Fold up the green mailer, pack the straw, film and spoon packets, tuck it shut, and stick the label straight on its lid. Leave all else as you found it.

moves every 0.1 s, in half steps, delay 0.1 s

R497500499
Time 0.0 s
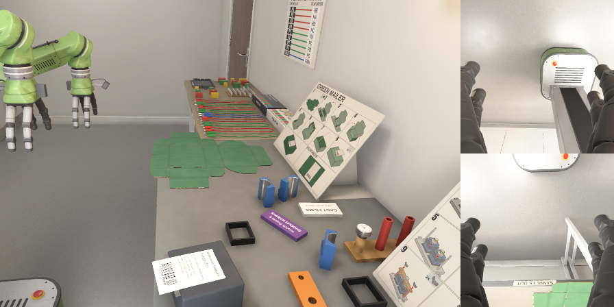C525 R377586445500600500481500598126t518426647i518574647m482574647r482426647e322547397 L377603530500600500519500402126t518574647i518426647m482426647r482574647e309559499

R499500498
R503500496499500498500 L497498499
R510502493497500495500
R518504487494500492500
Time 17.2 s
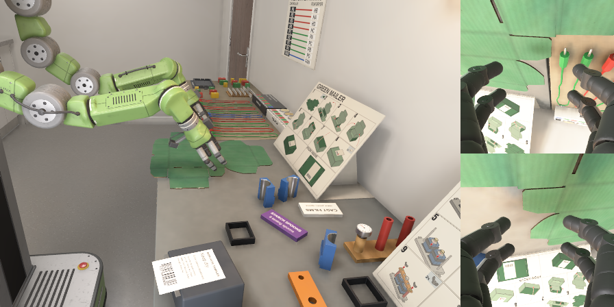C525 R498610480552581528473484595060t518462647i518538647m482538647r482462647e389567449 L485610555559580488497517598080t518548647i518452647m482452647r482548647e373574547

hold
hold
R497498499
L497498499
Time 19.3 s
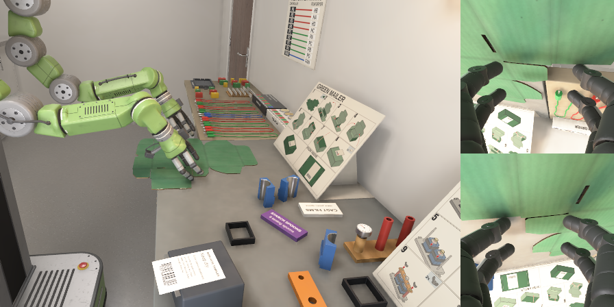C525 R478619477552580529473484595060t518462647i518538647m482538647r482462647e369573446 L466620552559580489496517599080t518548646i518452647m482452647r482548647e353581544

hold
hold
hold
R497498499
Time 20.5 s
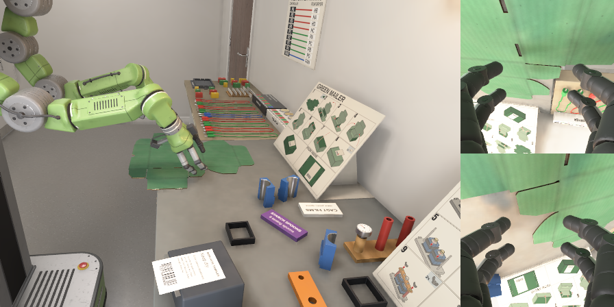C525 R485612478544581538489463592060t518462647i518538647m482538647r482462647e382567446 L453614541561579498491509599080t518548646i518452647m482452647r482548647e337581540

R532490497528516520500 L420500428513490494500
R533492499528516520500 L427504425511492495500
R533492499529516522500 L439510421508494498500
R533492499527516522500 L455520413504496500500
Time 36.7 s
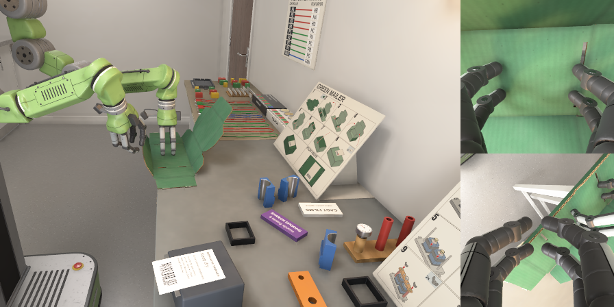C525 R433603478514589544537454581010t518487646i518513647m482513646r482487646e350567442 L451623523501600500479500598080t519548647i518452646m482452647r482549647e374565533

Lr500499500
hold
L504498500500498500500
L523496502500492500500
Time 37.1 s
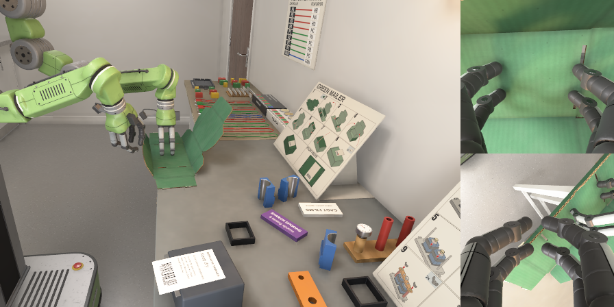C525 R433603478514589544537454581010t518487646i518513647m482513646r482487646e351567442 L451623523501600500479500598080t519548647i518452646m482452647r482548646e374565533

L538494501501488502500
L531504500
L513514500
Re503506501
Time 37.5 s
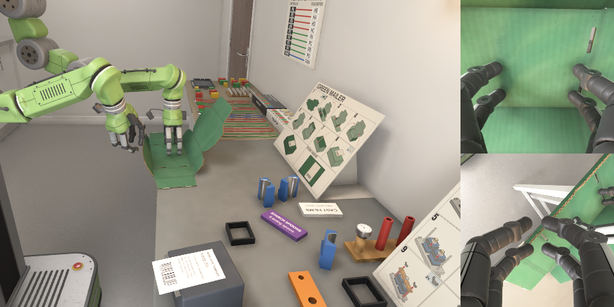C525 R433603478514589544537454581010t518487646i518513647m482513646r482487646e350567442 L458623523500600500474500597080t519548647i518452646m482452646r482548647e381562533

L494512501
R499500498500498500500
R498504483502486504500
R500500500500500500500 L500500500500500500500
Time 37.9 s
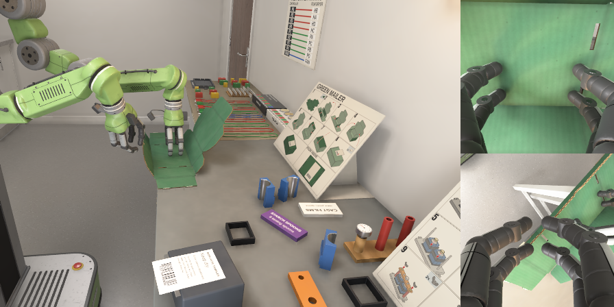C525 R433603478513589544536454581010t518487646i518513647m482513646r482487646e352568442 L458623523501600500474500597080t519548647i518452646m482452646r482548646e381563533

Li500499501
hold
hold
hold
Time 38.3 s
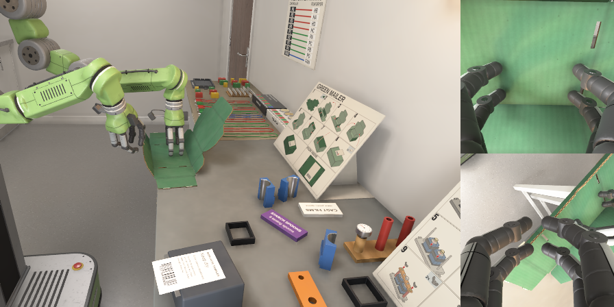C525 R433603478514589544537455581010t518487646i518513647m482513646r482487646e351568442 L458623523501600500474500597080t519548647i518452647m482452647r482548646e381562533

hold
Re504510500 Le500498500
Lr500501500
hold
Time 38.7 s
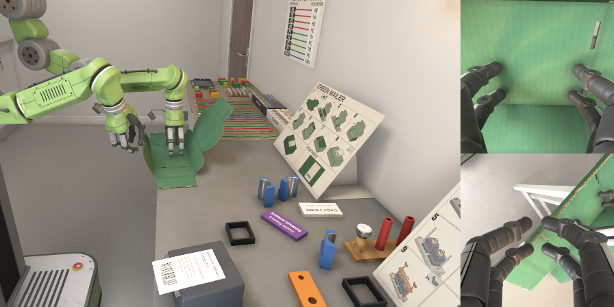C525 R433603478514589544537454581010t518487646i518513647m482513646r482487646e351569442 L458623523501600500474500597080t519548647i518452647m482452647r482548647e381562533

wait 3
Li500500499
hold
hold
R485498501489494510500e510478502 L496506500e500492500
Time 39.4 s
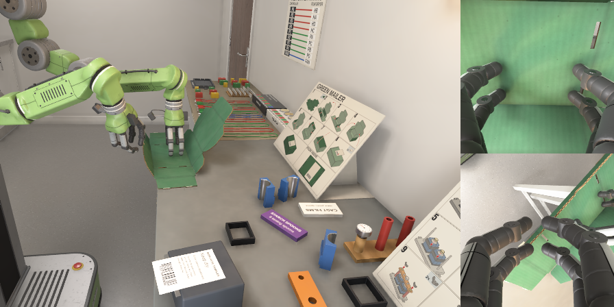C525 R433603478514589544537454581010t518487646i518513647m482513646r482487646e351569442 L458623523501600500474500597080t519548647i518452646m482452647r482548646e381562533

R473496500478490518500 L495512503
R468494498473486522500 L495514503i500500501r500499500
R467500496473486522500 L495512503501500502500
R471502495475482521500 L496512500501504502500
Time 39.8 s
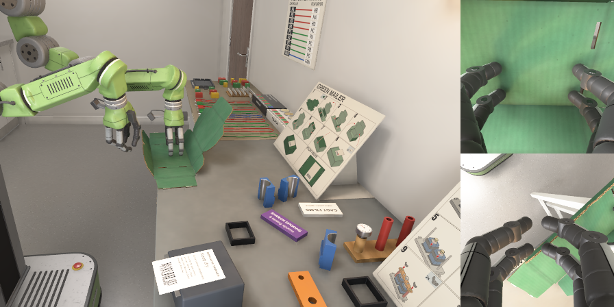C525 R427602477500595531535471589010t518487646i518513647m482513646r482487646e354564443 L458623523502600500474500597080t519548647i518452646m482452646r482548646e381561533

R475512490478480518500 L494512496501508502500
R487526482488474508500e513508505 L493512495501510502500r500499501e498502496
R497542477499468498500e505514502 L492512493501512502500m500499500e501504497
R506552472507466492500 L492514493501514502500
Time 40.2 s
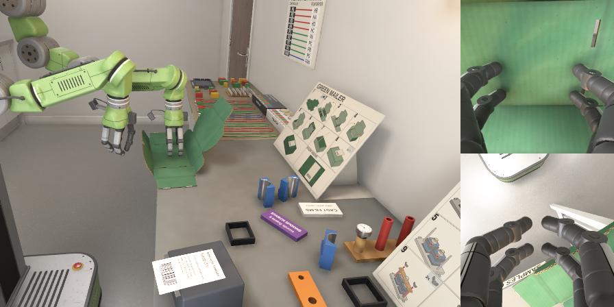C525 R423608474488598518519484597010t518487646i518513647m482513646r482487646e358562444 L458623523501600500479500598080t519548647i518452646m482453646r482550646e381561533

R512554470512466488500 L495514494501514502500
R514556469513468485500 L496514496r500495501
R513552471513470485500 Lr500494501
R507534483508482489500 L493516499i500499501r500493501
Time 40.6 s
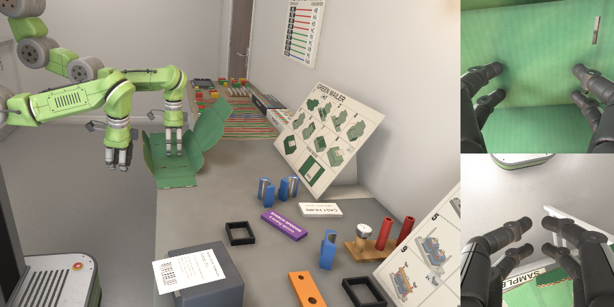C525 R426619468491597524494475597010t518487646i518513647m482513646r482487646e356569443 L458623522501600500484500599079t519548647i518453646m482452646r482552646e381561532

Re502530499 L493518499501500502500r500492501
Re504522500 Lr500491501
L493520499i500498502r500490501
R500500500 Lm500499501
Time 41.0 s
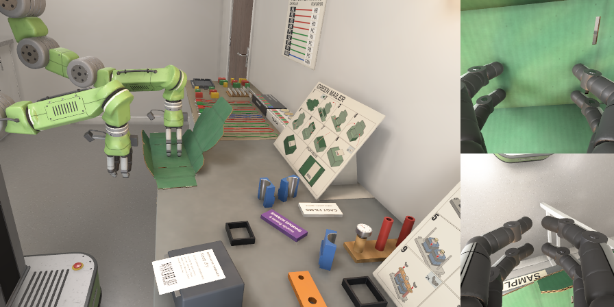C525 R426620467493596525491474596010t518487646i518513647m482513646r482487646e356573443 L458623522501600500484500599079t519548647i518453646m482452646r482552646e381561532

Lr500489501
Li500497501r500488500
Lm500501500
Lr500488501
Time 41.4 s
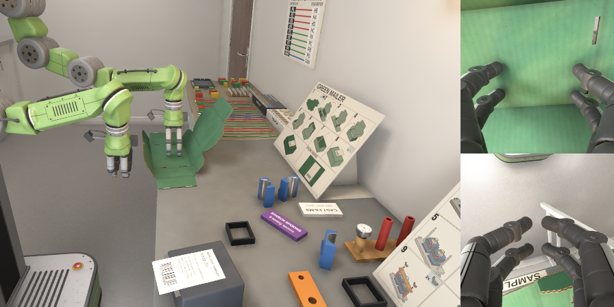C525 R427620467493596525491474596010t518487646i518513647m482513646r482487646e356573443 L458623522501600499484501599079t519548647i518453647m482451647r482549646e381561532

R502502499 Lm500501499
Lr500491501
Li500496501
hold
hold
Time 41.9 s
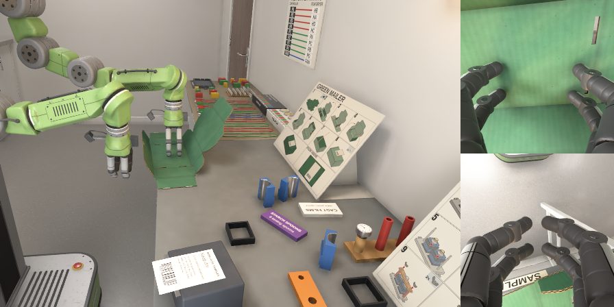C525 R427621467493596525491474596010t518487646i518513647m482513646r482487646e356573443 L458623522501600500484500599079t519548647i518453647m482452646r482547647e381561532

R515498495514492502500
R530500492530486501500
R539500489536484500500
R543500492536484500500 Lr500492501
R555500499529486499500
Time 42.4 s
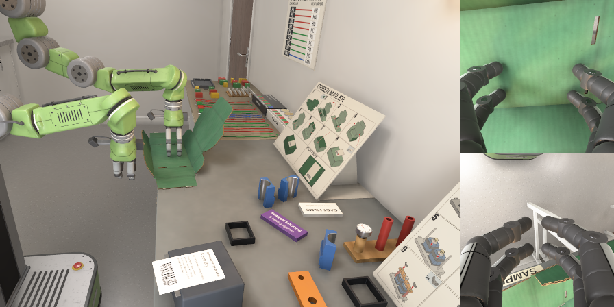C525 R433621466489590542483456588010t518487646i518513647m482513646r482487646e365572441 L458623522501600500484500599079t519548647i518453647m482452646r482547647e381561532

R564500508520492499500 Li500496501
R572500520511496499500 Lr500492501
R572498529 Li500495500
R571498539 Lr500493500
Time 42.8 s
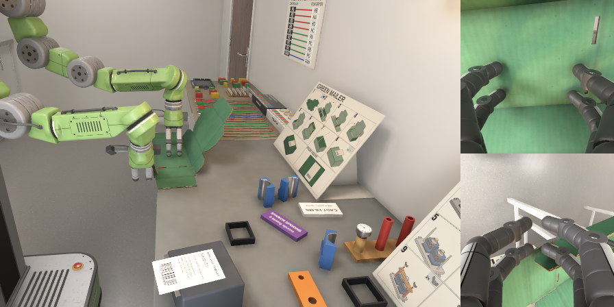C525 R446621469485583553478445580010t518487646i518513647m482513646r482487646e380570440 L458623522501600500484500599079t519548647i518453647m482452646r482548647e381561532

R563498547
R538500559
R510500569 Li500494501
R487500569m500501500 Lr500493501
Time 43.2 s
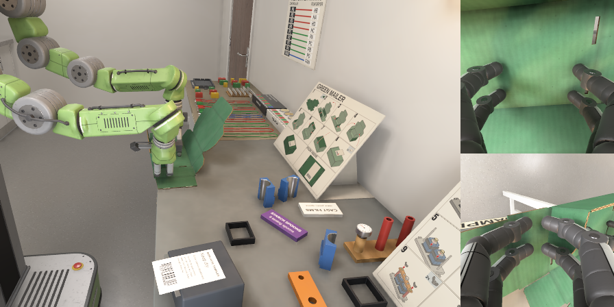C525 R456621480485584553478445581010t518487646i518513647m482512646r482487646e388568444 L458623522501600500484500599079t519548647i518453646m482452646r482548646e381561532

R479498562 Lm500499501
R476500550
R476500541
R485500523i500503501 Li500494501
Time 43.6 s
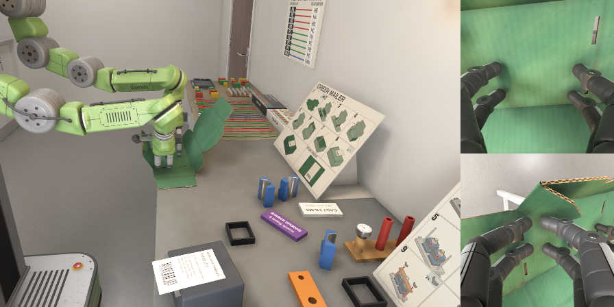C525 R452620491486584552478446581008t518487646i518511646m482513646r482487646e384570448 L458623522501600500484500599080t519548647i518452646m482452647r482547646e381561532

R498500505
R522500473i500501500 Lr500494501
R544498445
R557498421i500499500 Li500494501
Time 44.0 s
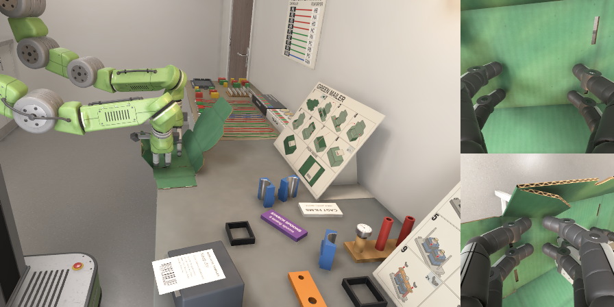C525 R454620490486584553478445581011t518487647i518514647m482513646r482487646e388569446 L458623522501600500484500599080t519548647i518452647m482452647r482547646e381561532

R558496411498500496500 Lr500495501
R556486432495504485500
R551476464490506471500
R547470486489506463500 Lr500495501
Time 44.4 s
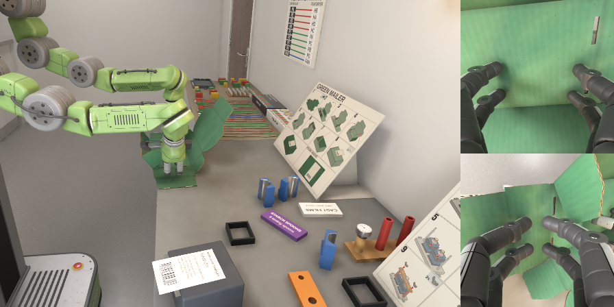C525 R466618475492585552476448582010t518487647i518513647m482513646r482487646e393567442 L458623522501600500484500599079t519548647i518453647m482452647r482548647e381561532

R547468490488506461500 L493520499i500493501
R547474490488506461500 Lm500499499
R546480489488508461500 Li500493500
R547488490489508461500
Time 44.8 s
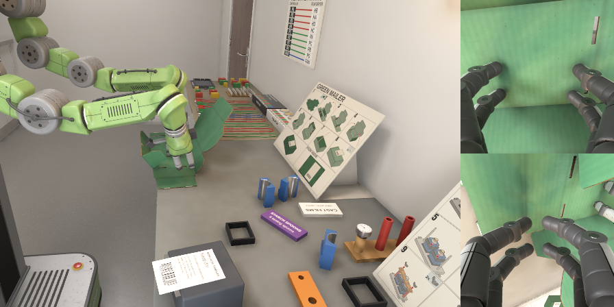C525 R476613473517588544467463587010t518487647i518513647m482513646r482487646e389570443 L458623522501600500484500599079t519548647i518452647m482452647r482547647e381561532

R549494491489506461500 Lr500496501
R550504493489506461500
R547506495490506462500 Li500492501m500500501
R530506498492506475500
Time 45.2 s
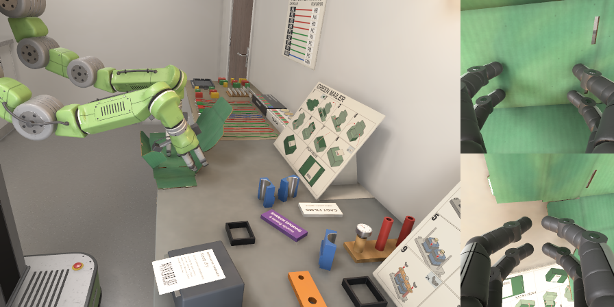C525 R487612471542583537463478590010t518487647i518513647m482513646r482487646e385575444 L458623522501600500484500599079t519548647i518452646m482452646r482547647e381561532

hold
Lm500501500
Li500492500r500497500
hold
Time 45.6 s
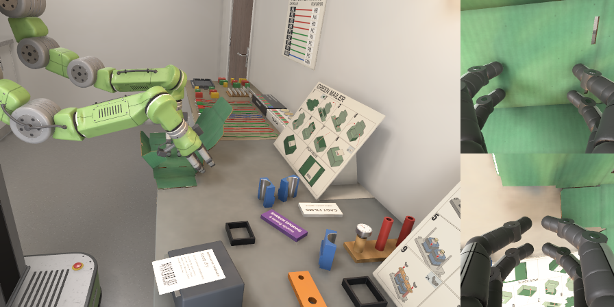C525 R490612471549580534463483592010t518487647i518513647m482513646r482487646e384576444 L458623522501600500484500599079t519548647i518452647m482452647r482547647e381561532

hold
R497518499502498499500
R496534500 Lr500497501
R495542498500498500500 L492512497i500491500
R493538499 L492506497
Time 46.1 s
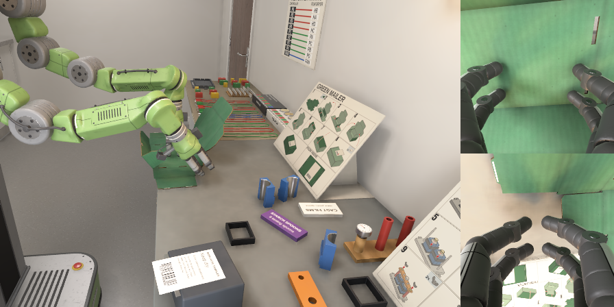C525 R489617471549580535462483591010t518487647i518513647m482513646r482487646e382577444 L458623522501600500484500599080t519548647i518452647m482452647r482547646e381561532

R487526495 L495500498r500498501
R477510494 L496494500i500496500
R467502492 L496492500i500503500
R461502493 Li500507500r500499500
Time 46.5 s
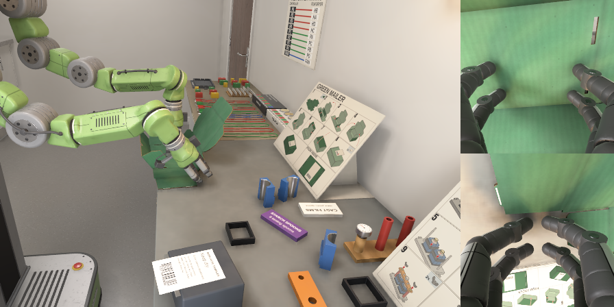C525 R487621470549580535462483591009t518488646i518513647m482513646r482487646e378579444 L457622522500600500484500599087t519548647i518444647m482452647r482546647e381561532

R458502492t501498501 Lr500502500
R461502493 Li500504500r500502499
R473502495t501498501 L498500501i500502500
R490500498
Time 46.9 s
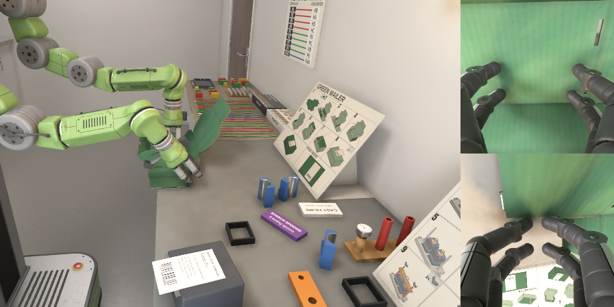C525 R480621468549580535462483591009t518488646i518513647m482513646r482487646e373580443 L457622521500600500484500599081t519548647i518451647m482452647r482547647e381561532

R500484500502500504500t501498501 L495500503500498500500r500501500
R504468498504502507500 L492502506500496500500
R499472494510506515500e530492497 L492512506e496500502
R490490489513508522500t500501500 L493520504499498498500
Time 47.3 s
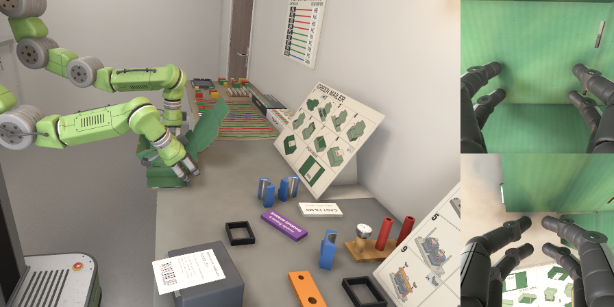C525 R479617468547581536464480591011t519486647i518513647m482513646r482487646e375579443 L457623522500600500483500598080t519548647i518451647m482452647r482548647e380561532

R485506487516510528500 L494520501
R487510487517510530500
R487512487517510530500
R488512488515508526500 Lm500499500
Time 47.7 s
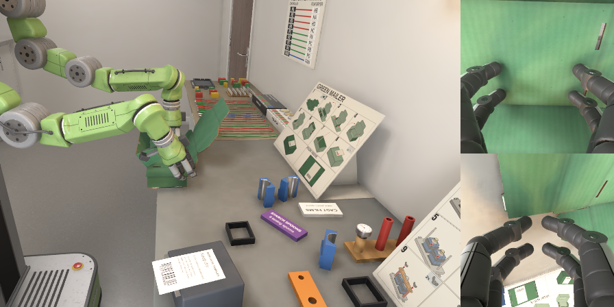C525 R476618465533584543476464590010t519487647i518513647m482513646r482487646e380577441 L457623522502600500482501598080t519548647i518452646m482452647r482548646e379561533

R492508493511506517500
R496502497 Lr500499501
hold
hold
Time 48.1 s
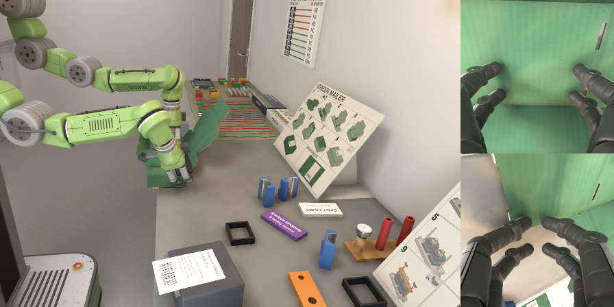C525 R475619464526584547483456588010t519487647i518513647m482513646r482487646e382576440 L457623522501600500482500598080t519548647i518452646m482452646r482548646e379561533

Li500501501
hold
R499500503
R500500504
Li500501502
Lt499500500r500499502
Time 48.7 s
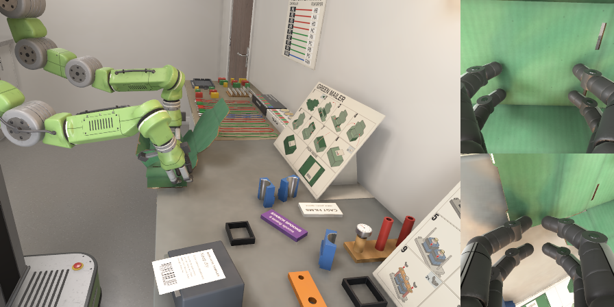C525 R475619464526584547483457588010t519487647i518513647m482513646r482487646e382576440 L457623522501600500483501598080t518548647i518452647m482452647r482549646e379561533

Lr500498502
R500500500
R511502504503500505500 Lt501500500
R532504511512500516500 Lt501500500
R551504517519502524500
R557506516522504527500 Lr500498500
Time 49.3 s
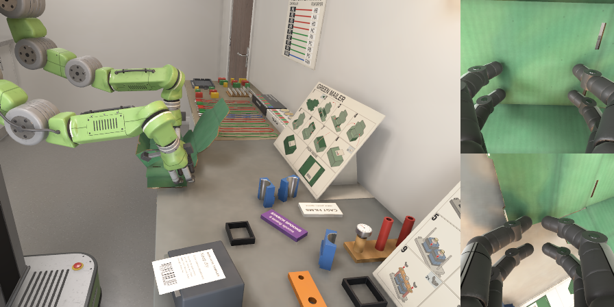C525 R478620466520583551486451586010t519487647i518513647m482513646r482487646e392571439 L457623522502600500482500598080t519548647i518452647m482452647r482548647e380561533

R554506520520504528500
R554504523520502528500
R539500534518502522500 Li500500501
R514498551509502513500 Li500500501
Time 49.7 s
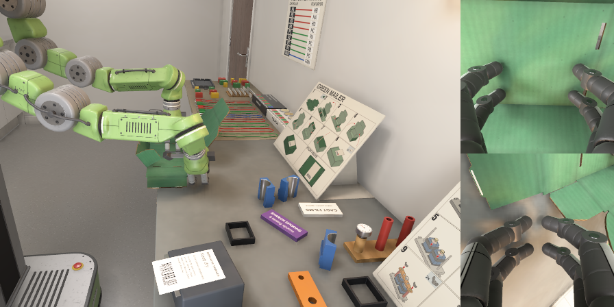C525 R489621470505577563499437578010t519487647i518513647m482513646r482487646e412558437 L457623522501600499482501598080t519548647i518452647m482452647r482549647e379561533

R482500554494502505500 Li500499500e501512497
R453498532479502502500 Li500499500
R434496510476500501500 Lr500497501
R425500502
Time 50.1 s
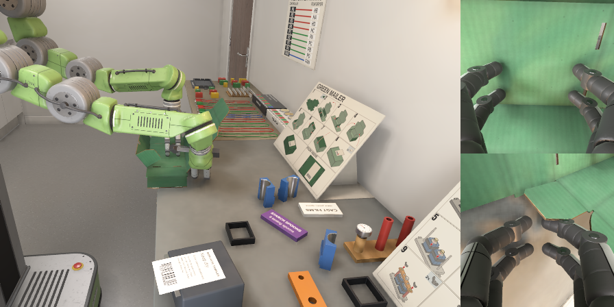C525 R486620478503580560503440580010t519487647i518513647m482513646r482487646e408560441 L457623522501600500483501598080t519548647i518452646m482452647r482548646e379561533

R424502504494500501500e427544505
R426502508e430540503 Li500500501
R436502523501498502500
R452502542501494502500i500501500
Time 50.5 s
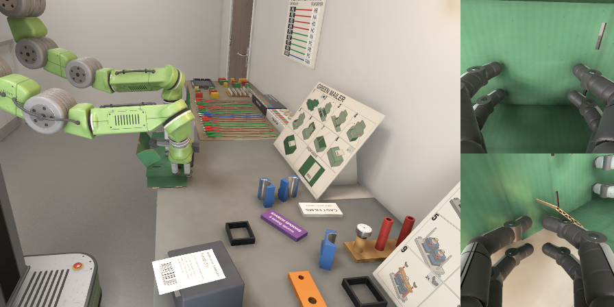C525 R470620478503584554503446584009t519487647i518512647m482513646r482487646e390570443 L457623522501600500482500598080t519548647i518452646m482452647r482548646e379561533

R468502552501486502500
R486500549500474500500
R500500545500472500500 Lr500497501
R504500545500476500500
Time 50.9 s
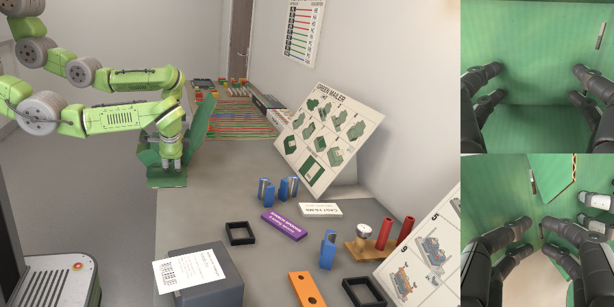C525 R464620488496584554493446584010t519487647i518513647m482512646r482487646e391569447 L457623522501600500482500598080t519548647i518452646m482452647r482548646e379561533

R504500545500484500500
R506500544
R506500535m500502501
hold
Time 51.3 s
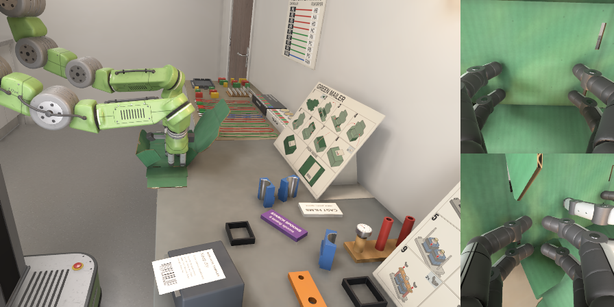C525 R465620496491584553485446583010t519487647i518513647m482512646r482487646e395567450 L457623522501600500482500598080t519548647i518452646m482452647r482548646e379561533

R496498491t499495500i500505500m500508502r500494501 Lr500497501
R485498461t499489500i500510500m500515501r500489501
R480498432t500485500i500515500m500521500r500484501 Li500501501
R482500409t500483500i500517500m500525498r500483500
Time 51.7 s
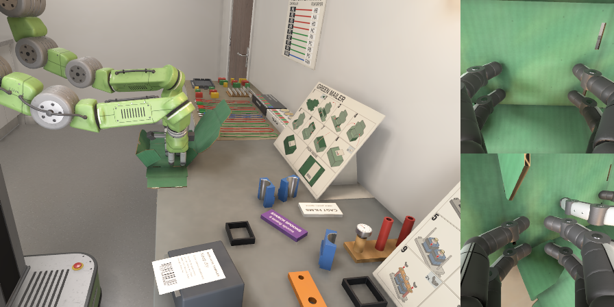C525 R464620494491584553485446583020t518482647i518518647m482519647r482482647e393568449 L457623522501600500482500598080t519548647i518452646m482452647r482548646e379561533

R480496401504498503500t500483500i500516500m500521498r500484500
R469490402509498505500t500484499m500507499r500489499
R458484407513500505500t500485499m500498500r500492499
R450480409518500505500t500489500
